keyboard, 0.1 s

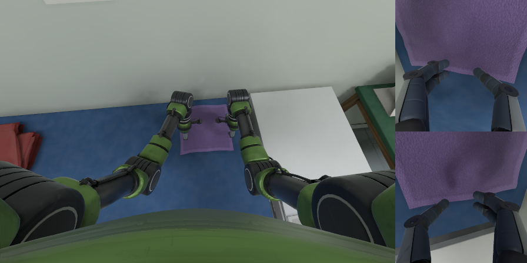R 166 891 418, -1 98 20, -5 -20 98, 44, tips 0 -31 146, 12 30 146, -12 30 146. L -63 891 406, -1 98 20, 5 20 -98, 45, tips 0 32 146, 12 -30 147, -12 -30 147. Base. Head 0 66. Camera 1725, 0 91 40, 100 0 0

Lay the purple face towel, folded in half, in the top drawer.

R> a1 f2 w3 k1 l1 L> a1 f2 w3 k2
